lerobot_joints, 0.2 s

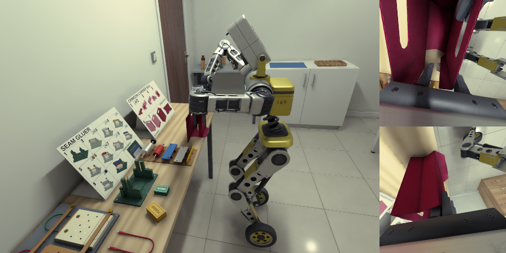R joints 132 36 -140 126 -55 26 150, 355 -64 135, 5 50 -86, -100 8 -1, 1. L joints 100 24 -100 110 -84 81 -12, 374 44 110, 1 0 -100, -99 12 -1, 43. Torso joints 365. Base. Camera 194 1159 707, 19 -86 -48, -98 -17 -7
{"right_j1.pos": 132.4, "right_j2.pos": 35.9, "right_j3.pos": -140.0, "right_j4.pos": 126.3, "right_j5.pos": -54.6, "right_j6.pos": 26.4, "right_j7.pos": 150.5, "right_grip.pos": 1, "left_j1.pos": 99.5, "left_j2.pos": 23.8, "left_j3.pos": -100.4, "left_j4.pos": 109.6, "left_j5.pos": -84.2, "left_j6.pos": 81.2, "left_j7.pos": -12.3, "left_grip.pos": 39, "t1.pos": 364.9, "forward.pos": 0.0, "left.pos": 0.0, "turn_left.pos": 0.0}

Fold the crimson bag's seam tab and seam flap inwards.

{"right_j1.pos": 131.2, "right_j2.pos": 35.3, "right_j3.pos": -140.1, "right_j4.pos": 125.7, "right_j5.pos": -54.6, "right_j6.pos": 26.4, "right_j7.pos": 150.2, "right_grip.pos": 0, "left_j1.pos": 99.0, "left_j2.pos": 23.9, "left_j3.pos": -101.5, "left_j4.pos": 109.7, "left_j5.pos": -85.1, "left_j6.pos": 79.7, "left_j7.pos": -10.5, "left_grip.pos": 41, "t1.pos": 367.6, "forward.pos": -0.1, "left.pos": 0.0, "turn_left.pos": 0.0}
